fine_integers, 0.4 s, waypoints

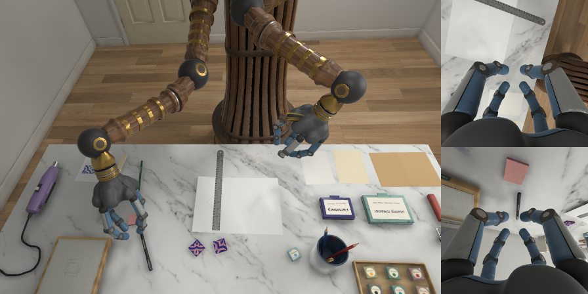R 988 -431 87, 50 21 -84, 19 92 34, 40, tips 0 -30 179, 29 0 179, 0 29 179, -29 0 179. L 725 49 146, -2 -42 -91, -48 -79 38, 40, tips 0 30 179, 30 0 179, 0 -30 179, -30 0 179. Camera 1258 -102 852, -60 -7 -80, -5 100 -6
98823,-43119,8656,3819,25900,3949,3969,0,-2993,17894,2943,2,17877,3,2936,17875,-2936,3,17874,72473,4917,14645,26237,-6818,1201,3990,0,2973,17893,2976,0,17869,-1,-2976,17868,-2965,-1,17887

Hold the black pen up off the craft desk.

99246,-42252,5311,4047,26303,3822,2458,0,-2125,17573,1853,2,17454,2,1848,17454,-1849,3,17453,72471,4911,14578,26237,-6820,1195,4037,0,2941,17893,3014,0,17885,-1,-3013,17883,-3016,-1,17884
